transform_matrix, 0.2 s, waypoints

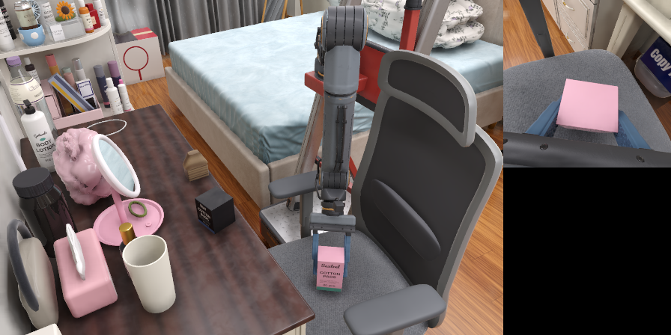R 406 468 554, 35 49 -80, 81 -58 0, 73. Camera 922 1119 1502, -33 -75 -57, -89 44 -6
matrix: 0.464 0.813 0.351 0.406 0.651 -0.582 0.487 0.468 0.601 0.003 -0.800 0.554; gripper: 0.073

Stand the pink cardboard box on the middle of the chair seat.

matrix: 0.464 0.813 0.352 0.406 0.651 -0.582 0.486 0.468 0.600 0.004 -0.800 0.545; gripper: 0.068
